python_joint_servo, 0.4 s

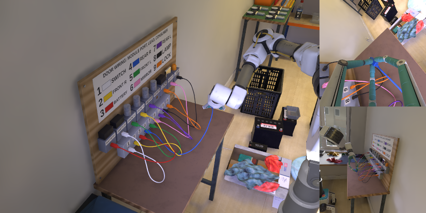R joints 82 55 -118 130 44 -110 -23, 455 -393 155, 18 -69 -70, -18 67 -72, 6, tips 0 -6 197, 11 4 199, -10 4 199. Torso joints 434. Base. Camera 268 869 1025, 29 -76 -58, -93 -36 0
arm.servo_j([1.427, 0.960, -2.058, 2.266, 0.777, -1.924, -0.393])
arm.gripper.move(0.006)
arm.move_thumb(0.000, -0.006, 0.197)
arm.move_index(0.011, 0.004, 0.199)
arm.move_middle(-0.010, 0.004, 0.199)
torso.move(0.434)
base.move(0.000, 0.000, 0.000)

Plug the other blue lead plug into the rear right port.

arm.servo_j([1.490, 0.957, -2.141, 2.413, 0.555, -1.894, -0.615])
arm.gripper.move(0.019)
arm.move_thumb(0.000, 0.007, 0.192)
arm.move_index(-0.019, -0.006, 0.186)
arm.move_middle(0.019, -0.006, 0.186)
